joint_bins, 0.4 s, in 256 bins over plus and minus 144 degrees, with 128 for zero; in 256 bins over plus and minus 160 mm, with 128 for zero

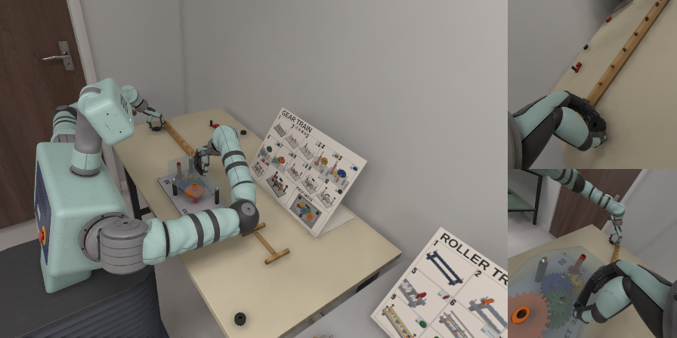R joints 94 27 -51 88 123 -91 17, 475 101 101, -21 -1 -98, 1 100 -1, 39, tips 13 11 105, 17 69 106, 3 58 103. L joints 3 84 19 77 120 -70 -11, 491 606 14, 0 -1 -100, -98 21 0, 23, tips 13 -22 104, 20 -57 105, 5 -58 105. Torso joints 119. Base. Camera 58 -768 807, 49 65 -59, 82 -56 7

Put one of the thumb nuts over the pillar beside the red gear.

127 128 128 128 127 128 128 136 126 115 130 128 141 130 128 129 127 128 128 128 128 128 128 128 25 128 127 128 128 129 127 128 129 128 128 128 128 128
